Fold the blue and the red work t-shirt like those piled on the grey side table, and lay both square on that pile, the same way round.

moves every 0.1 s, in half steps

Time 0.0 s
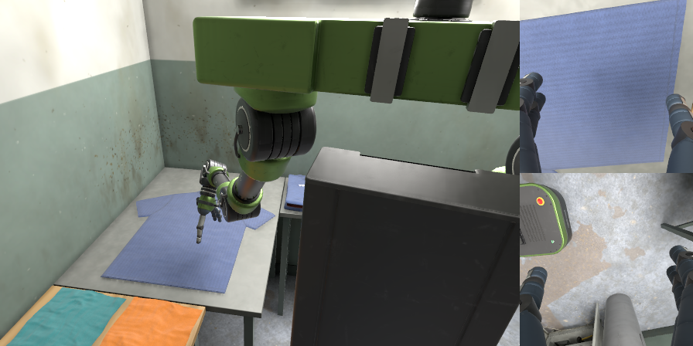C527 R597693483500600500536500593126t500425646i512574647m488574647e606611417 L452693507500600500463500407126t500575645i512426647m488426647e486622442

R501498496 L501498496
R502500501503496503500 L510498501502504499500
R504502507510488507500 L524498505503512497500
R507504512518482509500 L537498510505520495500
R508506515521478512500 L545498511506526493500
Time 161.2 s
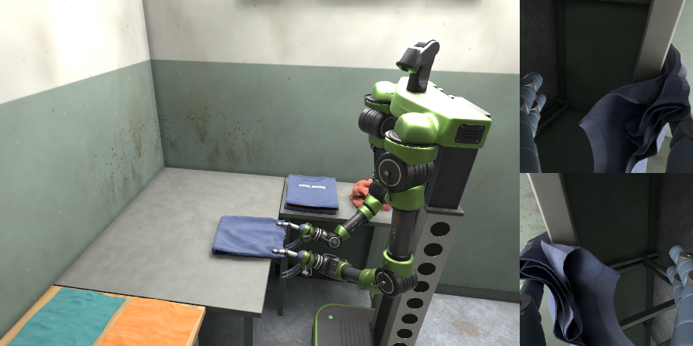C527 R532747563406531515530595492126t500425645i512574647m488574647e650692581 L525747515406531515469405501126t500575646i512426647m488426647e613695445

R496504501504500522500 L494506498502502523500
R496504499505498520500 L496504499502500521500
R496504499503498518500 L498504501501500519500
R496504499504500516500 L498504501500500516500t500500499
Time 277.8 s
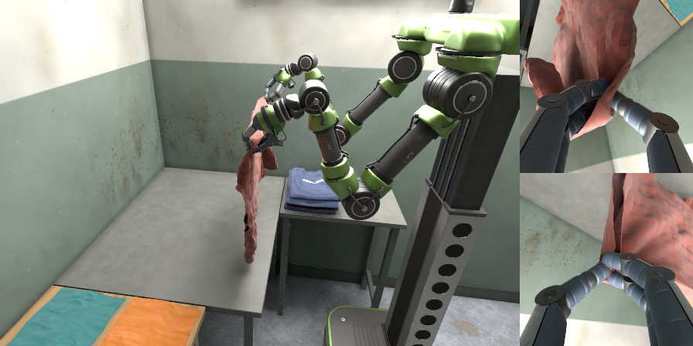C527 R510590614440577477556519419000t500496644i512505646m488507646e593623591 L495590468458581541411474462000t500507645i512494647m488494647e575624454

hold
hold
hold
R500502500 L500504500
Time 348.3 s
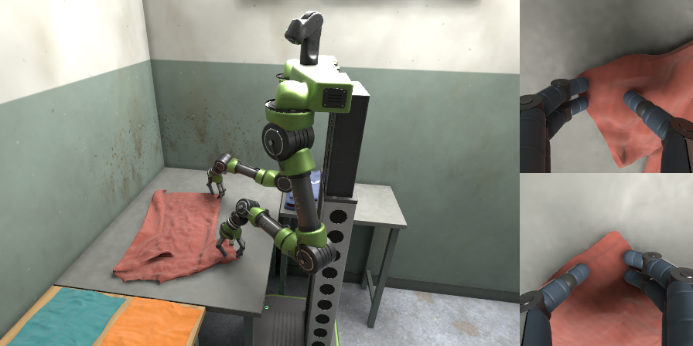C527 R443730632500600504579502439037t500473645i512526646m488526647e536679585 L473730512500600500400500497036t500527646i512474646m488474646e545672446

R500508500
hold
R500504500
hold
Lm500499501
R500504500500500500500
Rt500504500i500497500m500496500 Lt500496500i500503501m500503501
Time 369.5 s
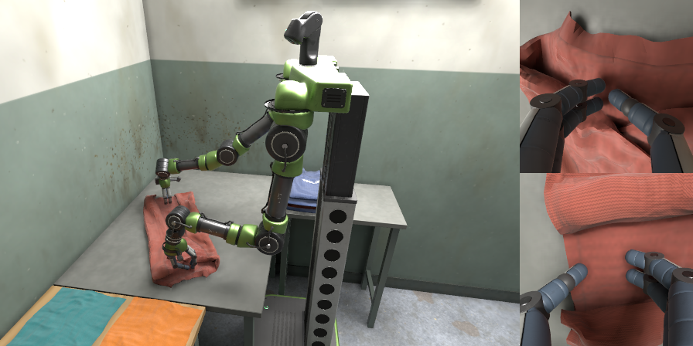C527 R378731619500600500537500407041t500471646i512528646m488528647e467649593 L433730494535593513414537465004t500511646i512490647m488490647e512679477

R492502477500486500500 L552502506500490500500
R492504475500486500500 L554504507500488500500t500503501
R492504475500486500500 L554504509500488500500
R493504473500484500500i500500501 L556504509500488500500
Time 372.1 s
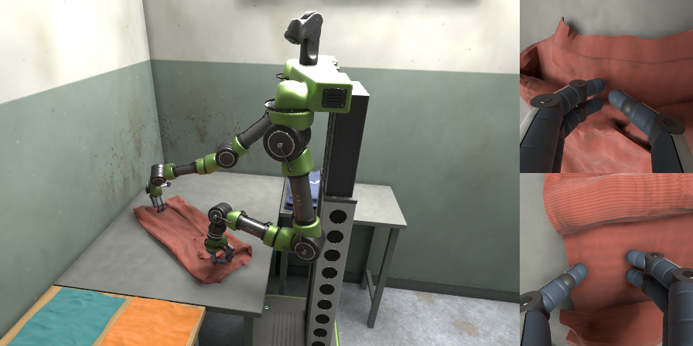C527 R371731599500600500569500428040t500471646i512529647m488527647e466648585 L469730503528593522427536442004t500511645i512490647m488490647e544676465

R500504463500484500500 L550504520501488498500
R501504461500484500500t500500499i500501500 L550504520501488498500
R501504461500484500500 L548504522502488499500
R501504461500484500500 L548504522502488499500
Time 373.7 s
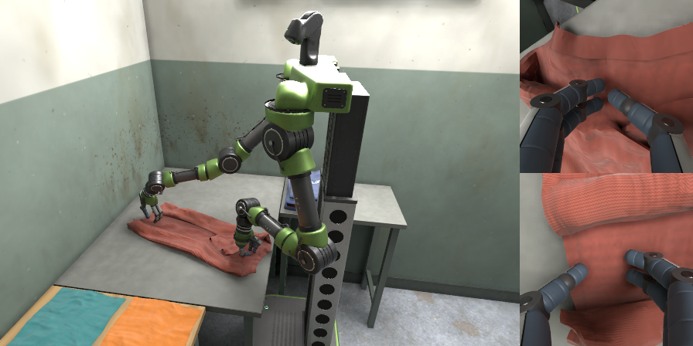C527 R371731576500600501588500453040t500471646i512528647m488528647e469651577 L494730516522593531444538426003t500510645i512490647m488490647e546671445

R510504463500486500500 L535504524502490499500
R510504463498486499500 L535504524501490498500
R510504463498488499500 L533504522501490498500
R510504465500488500500t500500499 L531504521501490498500t500505502
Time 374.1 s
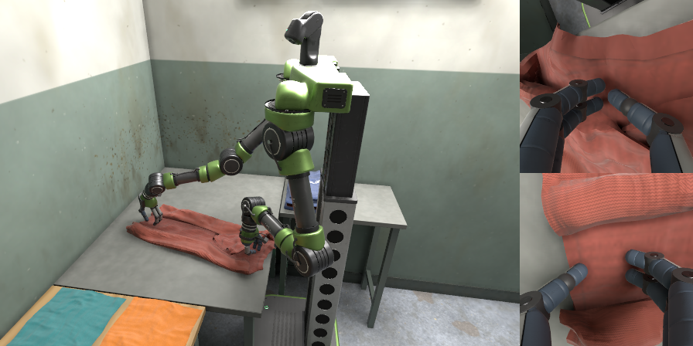C527 R372731571500600501591500460040t500471646i512528647m488528647e470652575 L498730520520592532448538424003t500510646i512490647m488490647e542671442

R510504465500488500500 L529504521502492499500
R510504465500488500500 L529504523502492499500
R512504466500488500500 L529504523502492499500t500505501
R511504468500488500500 L527504522501492498500
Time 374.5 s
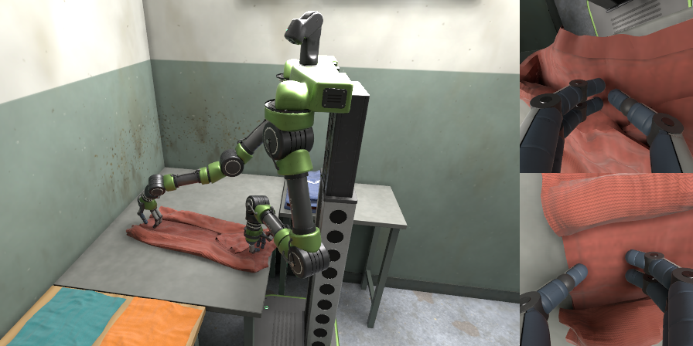C527 R372731565500600501594500465040t500471645i512528647m488528647e471653574 L502730523519592534452539422003t500511646i512490647m488490647e539671440

R513504468500488500500 L525504522501492498500
R513506468500490500500t500500501 L523504521501492498500
R513506470500490500500 L524504519502492499500
R512504472500490500500 L524504519502492499500
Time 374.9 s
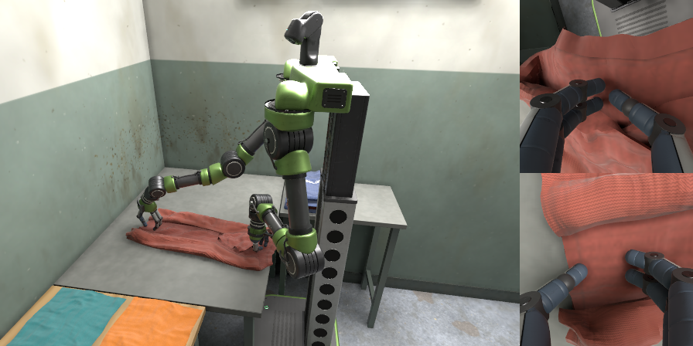C527 R374731561500600501596500471040t500471645i512528647m488528647e473654572 L506730526518592535455539420004t500511645i512490647m488490647e535672440

R512504472500490500500 L522504519502492499500
R512506472500490500500 L520504518t500504502
R512506472500490500500 L520504518501494498500
R511506474500492500500 L520504518501494496500
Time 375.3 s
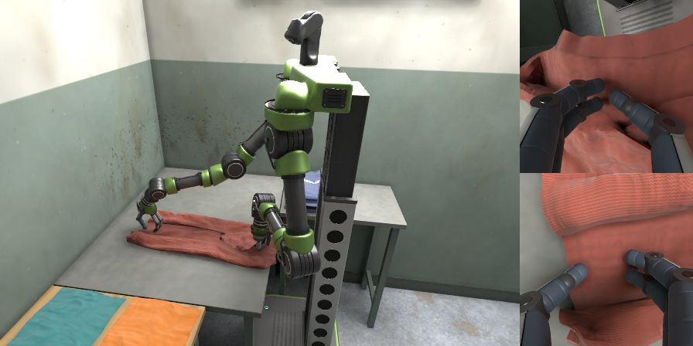C527 R375731557500600501597500476040t500471646i512528647m488528647e474655571 L508730528517591537458540419004t500511645i512490647m488490647e533672440

R513506477500492500500 L518506518501494496500
R512506479500492500500i500500501 L516506517501494498500
R512506479500492500500m500503500 L514504516502494499500
R512506479500492500500 L515504515
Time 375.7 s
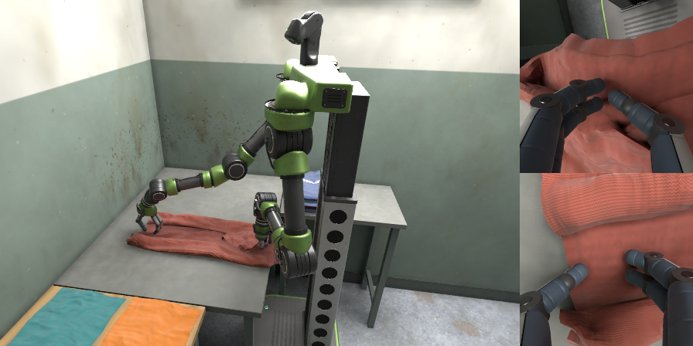C527 R376731553500600501598500480040t500471646i512528647m488528647e475655570 L511730530517591538462541417003t500511645i512490647m488490647e531672441

R512506480i500501500 L515504515502496499500
R512506480500494500500 L515504515501496498500
R511506482500494500500 L513504514501496498500
R511506484498494499500 L511504513501496498500
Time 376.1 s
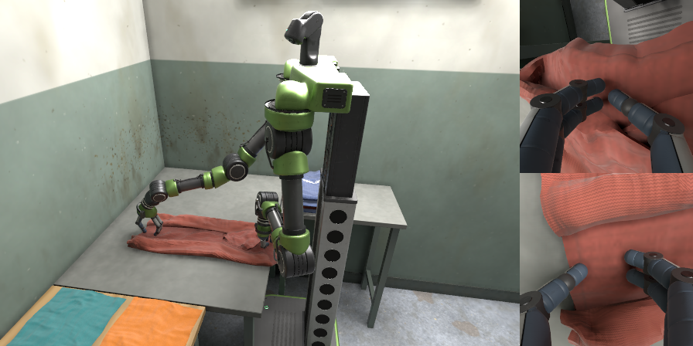C527 R377731550500600501599500483040t500471646i512527646m488529646e476656569 L512730532516591539464542417003t500511645i512490647m488490647e529673442

Rm500501501 L510504509
L507504506500498500500t500505503
Ri500502501
hold
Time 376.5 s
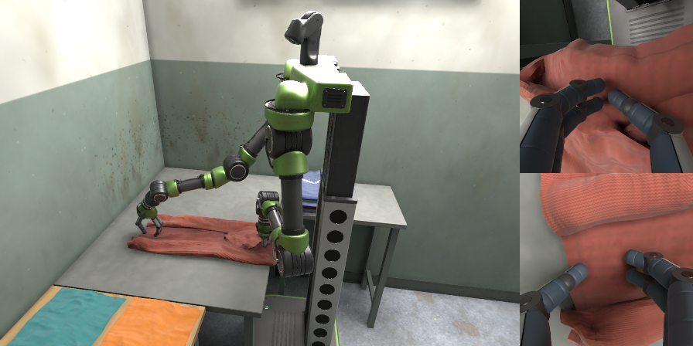C527 R377731549500600500599500485040t500471646i512528647m488528647e476656568 L513730533516591539465542416003t500510646i512490647m488490647e529673442

Lt500506502
hold
hold
Ri500502500
hold
Rt500500499 Lt500506501
Rm500501501
hold
hold
Rt500500501
Ri500502501
hold
hold
Lt500505503
hold
Rm500501500
hold
Lt500506502
Ri500501500
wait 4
Ri500501501
hold
hold
hold
Rt500499500
Lt500506501
hold
hold
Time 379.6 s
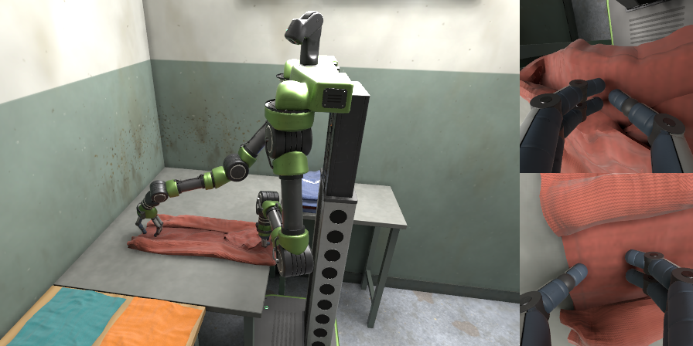C527 R377731549500600500599500485041t500471645i512528647m488528646e476656568 L513730533516591539465542416004t500511645i512490647m488490647e528673442

Lt500506502
Ri500501500
hold
hold
hold
Lt500505503
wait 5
Ri500500501
hold
Rm500500501
Lt500506502
R506506500m500501501 L504506501
R510506501t500500501 L508506500
R515506500 L513506499
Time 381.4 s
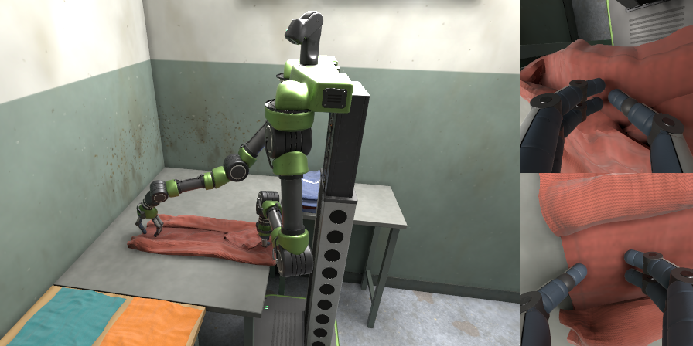C527 R377731549500600500599500485040t500470646i512527647m488527647e476656568 L513730533516591539465542416004t500511646i512490647m488490647e528673442

R520506502t500501500i500501500 L519506499
R525506501 L521506498
R526506503i500502500 L523506498
R522506502i500503501 L519506499
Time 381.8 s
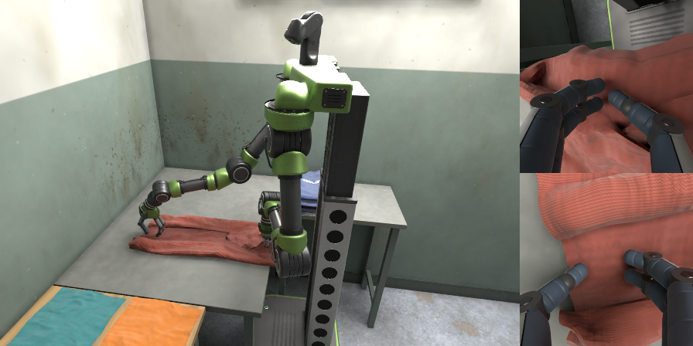C527 R380731549500600500599500485039t500471646i512527647m488527647e479659569 L516730533515591539465542416003t500511645i512490647m488490647e527673441

R516506502m500503501 L515504500
R512506501 Lt500507502
Rm500504501
Rm500504500
Ri500503500
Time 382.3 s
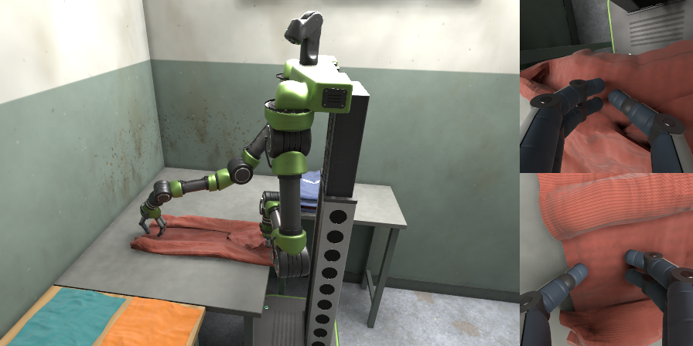C527 R381731549500600500599500485040t500471646i512527647m488528647e481660569 L517730533516591539465542416004t500511645i512490647m488490647e526673441

hold
hold
R506498502t500499500i500504501m500504501 L504498499500502500500t500509502i500497500m500498500
R506492502 L502490499t500519501i500489500m500489500
R506482502 L501480498499504502500t500530500i500481500m500481500
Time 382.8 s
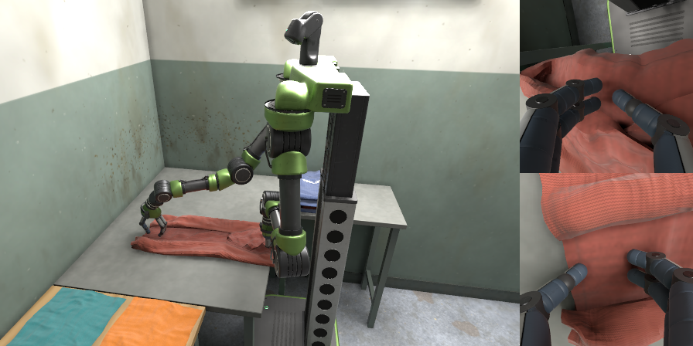C527 R382730549500600500599500485043t500470646i512531647m488531647e481660569 L517729533516591539465542417017t500519646i512485647m488485647e526673441

R504476501 L501474498499506502500t500529499
R502470501i500499500m500499500 L499470498499506504500t500523499
R501468502500502500500i500498499m500498499 L497466497499508504500t500514499
R503466503m500497499 L493462496498510506500t500502500
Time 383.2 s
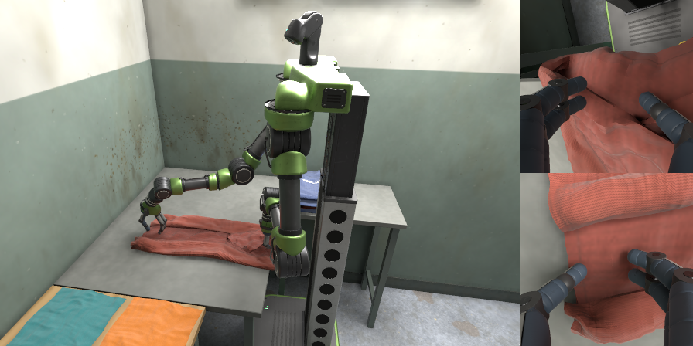C527 R382726549500600500599500484043t500470646i512530647m488530647e482661570 L517724532516591538461541418057t500545645i512471647m488471647e526673440

R503466505 L491464495498510506500t500489501
R503468505i500499500 L492472498500510506500t500486501
R502472507500502500500 L494482498t500488501
Lt500494500
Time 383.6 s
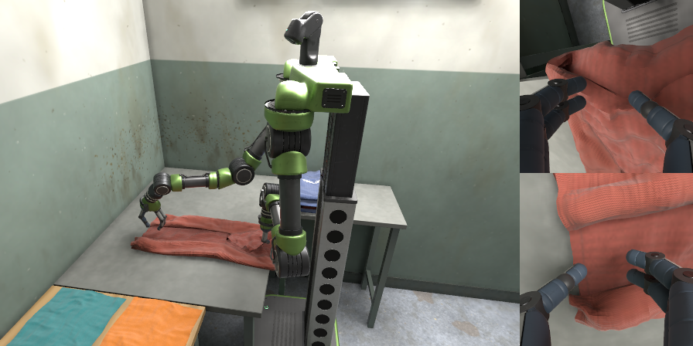C527 R382721550500600500599500484042t500470646i512529647m488529646e482661570 L515720531515592537456540420044t500532646i512471647m488471647e526673440

hold
L500498500
hold
hold
L502500501
R502498501
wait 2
L501502502
hold
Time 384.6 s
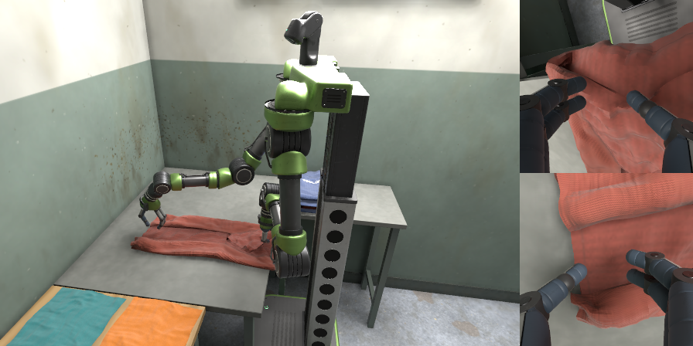C527 R382721550500600500599500483042t500470646i512529647m488529646e482661570 L515720531515592537456540420043t500531646i512471647m488471647e526673440

hold
hold
R503496505 L500498500499504502500
R504494509 L496496499500506506500
R503494511 L492494500500510508500
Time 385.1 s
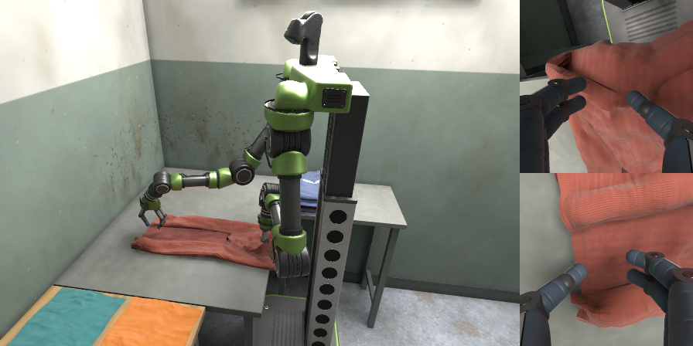C527 R382720550500600500599500483042t500470646i512529647m488529646e482662570 L514720531514592537454539420043t500531646i512471647m488471647e526673440

R504492514500502500500 L490492499501512511500
R504492516 L485492500501514513500
R503490518 L482492499501514513500
R503490519 L476490497500514515500
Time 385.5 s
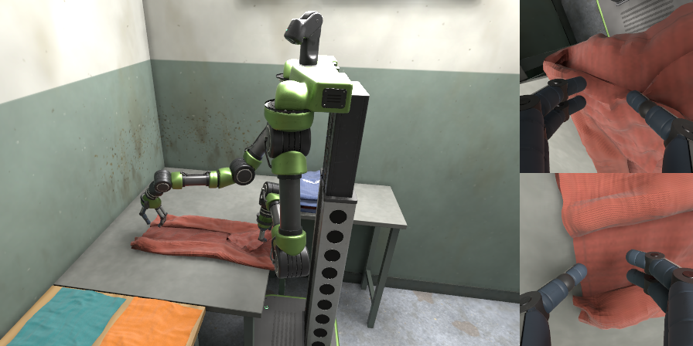C527 R382719552500600500598500482042t500470646i512529647m488529646e483662571 L512719531511592537446537424043t500531646i512471647m488471647e526672440

R503490519500502500500 L472490496500516515500
R505490520 L466490497498518516500
R505490520 L462490495498520516500
R506490523500502500500 L455488496498520516500
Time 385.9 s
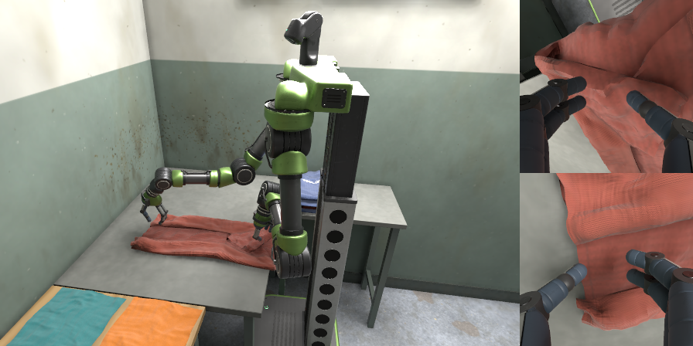C527 R382718555500600500598500482042t500470646i512529647m488529646e484663572 L507717531508593535437532429043t500531646i512471647m488471647e527672439

R504488524 L449488496496522515500
R504488524501502502500 L441486496494524515500
R504488524 L431486495494524515500
R504490522500504500500 L416484495492526514500
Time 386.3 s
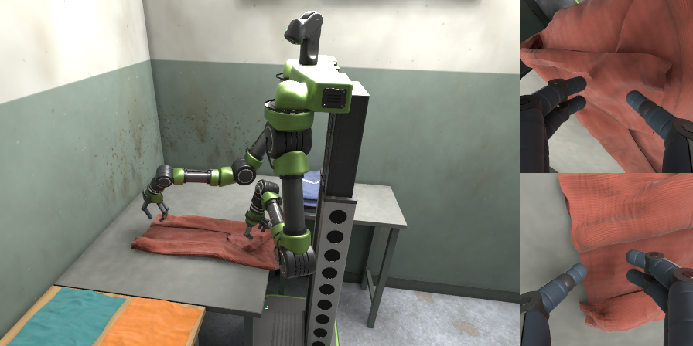C527 R383717559500600501598500481042t500470646i512529647m488529646e485664574 L498715530505595532426525437043t500531646i512471647m488471647e531673441

R504488522 L404484494489526516500
R504490522 L388484491485528515500
R504492524500502500500 L378484491484528514500
R504492522 L370486490484528514500
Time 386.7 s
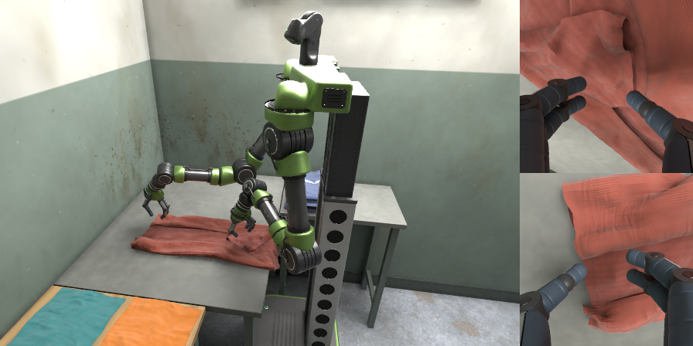C527 R383715562500600500598500479042t500470646i512529647m488529646e485664575 L481713529503597526416516448043t500531646i512471647m488471647e535675450

R504494522 L363486491484528514500
R503494519500502500500 L361488492484528512500
R503496518 L361490492485526510500
R503496518 L365494493485524508500
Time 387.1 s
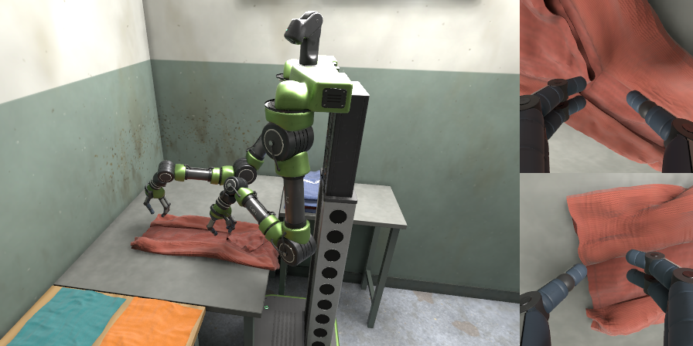C527 R383714565500600500598500478042t500470646i512529647m488529646e486665576 L460711528500598518409507460043t500531646i512471647m488471647e532678464

R503496518500502500500 L369496494487524509500
R503496518 L373498495488524507500
R504494516500502500500 L374498496490522506500
R504496516 L377498494491522504500
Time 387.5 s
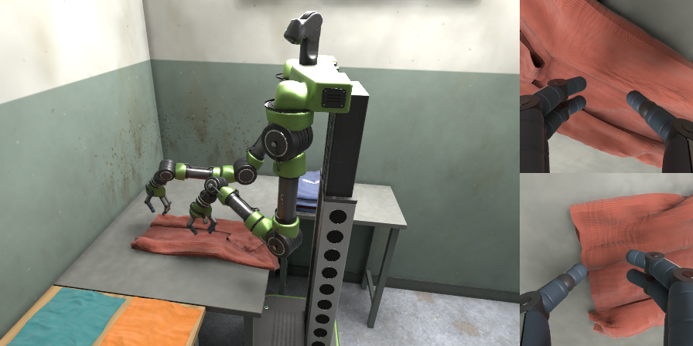C527 R384714568500600500597500477042t500470646i512529647m488529646e486665577 L439711527499599511404502472043t500531646i512471647m488471647e522679475

R504496514500502500500 L379498495491520504500
R503496513 L381498495493520504500
R503496513 L385500497493518504500
R503496511500502500500 L389500496493516504500
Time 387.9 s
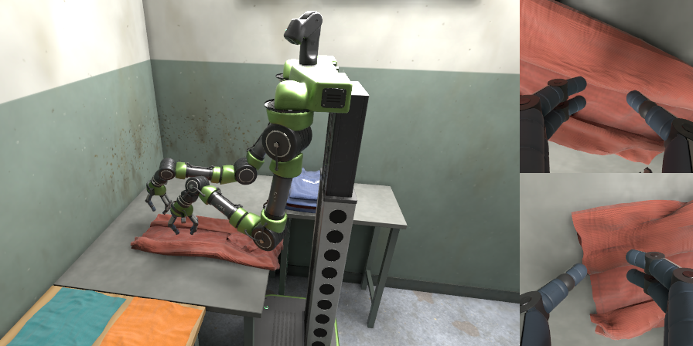C527 R384714570500600500597500477042t500470646i512529647m488529646e486665578 L420711526499600507402500482043t500531646i512471647m488471647e510678482

R503496511 L393500497493516502500
R504496509 L397500498493514502500
R502498509 L401502497494514500500
R502498507 L407502499496512501500
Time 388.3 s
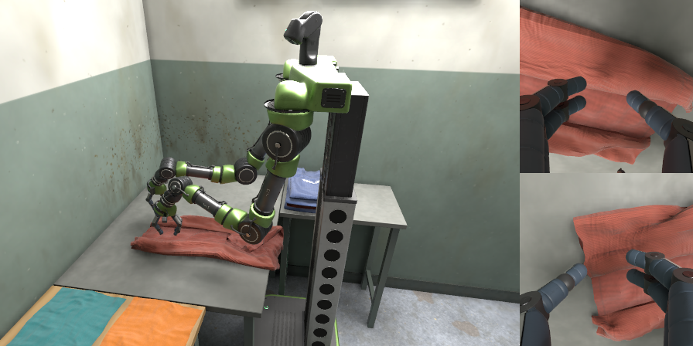C527 R384713572500600500597500476042t500470646i512529647m488529646e487665578 L404712526499600503400499491043t500531646i512471647m488471647e497675488

R502498507 L411502498496512501500
R502498507 L418502498498510501500
R503498505500502500500 L424502497498510499500
R503498505 L430504499498508499500
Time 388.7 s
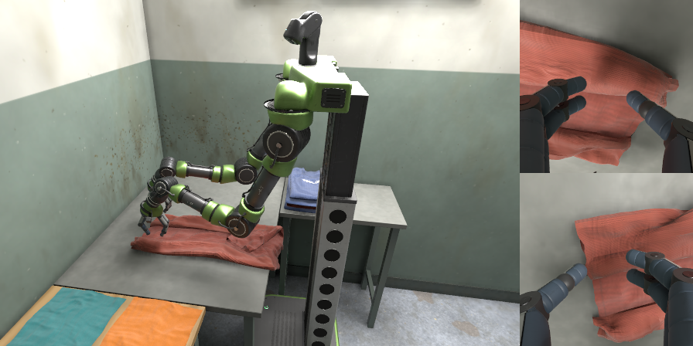C527 R384713573500600500597500476042t500470646i512529647m488529646e487666579 L390713526499600501400499497043t500531646i512471647m488471647e486671491

L436504499498508499500
L442504498498506499500
R501498502 L452502501
L466500501
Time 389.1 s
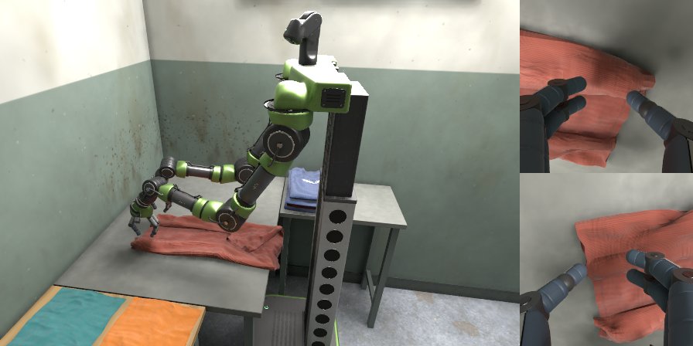C527 R384713573500600500597500475042t500470646i512529647m488529646e487666579 L380714526500600500400500500043t500531646i512471647m488471647e478666493

L484498500499502502500
hold
hold
L502498499500500500500
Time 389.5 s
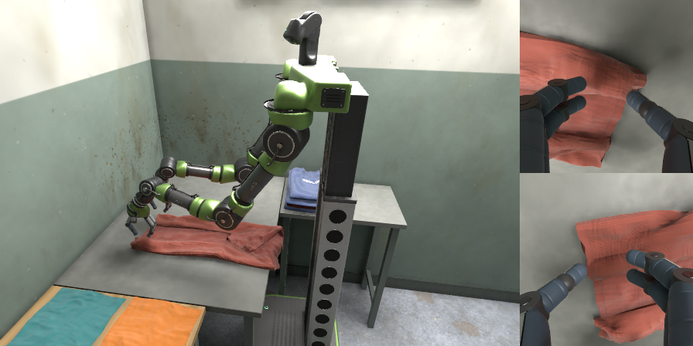C527 R384713574500600500597500475042t500470646i512529647m488529646e487666579 L378714526500600500400500501043t500531646i512471647m488471647e476665494

hold
L502500501
R504504501 L499504504
R503510503 L496510507500502500500
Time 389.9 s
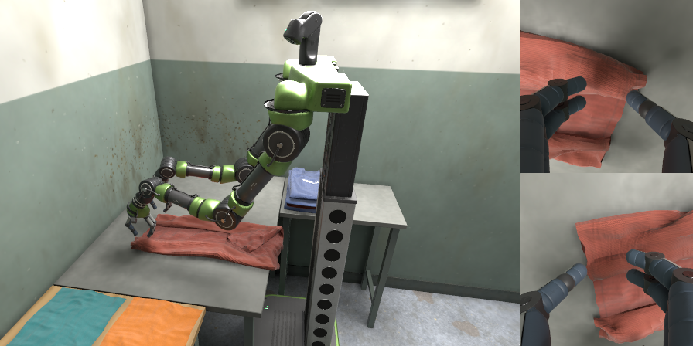C527 R384714574500600500597500475042t500470646i512529647m488529646e487666579 L378714526500600500400500501043t500531646i512471647m488471647e476665494

R505518505 L493516510
R506524508 L492522514
R506530510 L489526516
R506534510 L492532514500502500500
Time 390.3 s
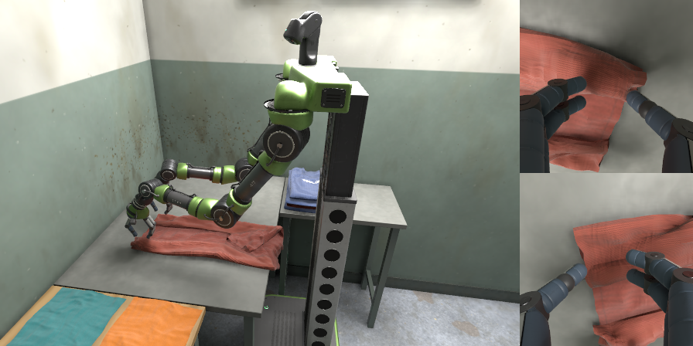C527 R384718575500600500597500475042t500470646i512529647m488529646e487666579 L376718528500600500400500502043t500531646i512471647m488471647e474664495

R504538507 L492536512
R505540505 L495538509
R503540503 L496540505
R503538503 L501540502
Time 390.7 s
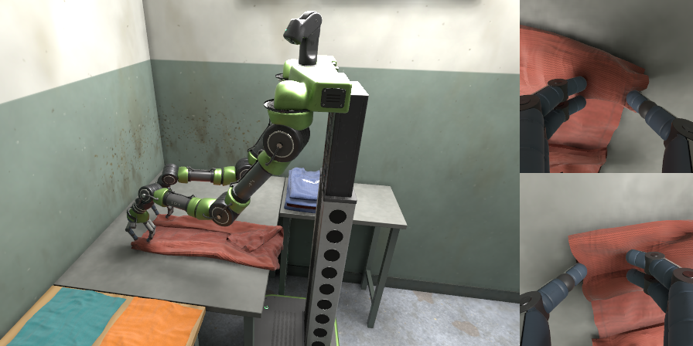C527 R385724576500600500597500475042t500470646i512529647m488529646e488666580 L375724530501600500400501503043t500531646i512471647m488471647e472663496

R504536501 L502538501
R502532501 L502534501
R502528499 L502530501
R501522498 L502524501
